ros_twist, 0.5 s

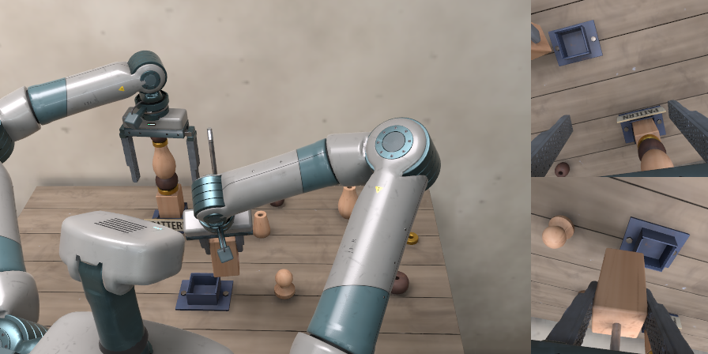R 531 77 157, 46 19 -87, -39 92 0, 55. L 630 251 236, 0 0 -100, -17 99 0, 128. Base. Camera -401 -395 1075, 76 30 -58, 33 -94 -5

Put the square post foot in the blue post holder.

right_twist: {linear: {x: -0.011, y: 0.069, z: -0.064}, angular: {x: 0.02, y: 0.01, z: -0.18}}
right_gripper: {position: 0.045}
left_twist: {linear: {x: -0.001, y: 0.001, z: 0.000}, angular: {x: 0.00, y: 0.00, z: 0.00}}
left_gripper: {position: 0.128}
cmd_vel: {linear: {x: -0.001, y: -0.001}, angular: {z: 0.000}}
